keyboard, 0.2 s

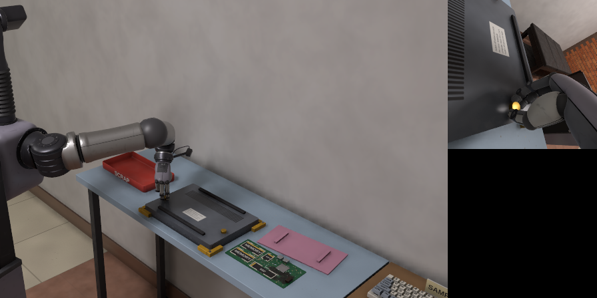R -172 949 1633, 0 100 0, -4 0 -100, 9, tips 12 28 104, 20 50 105, 4 50 105, -8 34 48. Base. Camera 991, 1 43 90, 100 -3 0

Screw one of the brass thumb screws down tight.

> e24 x9
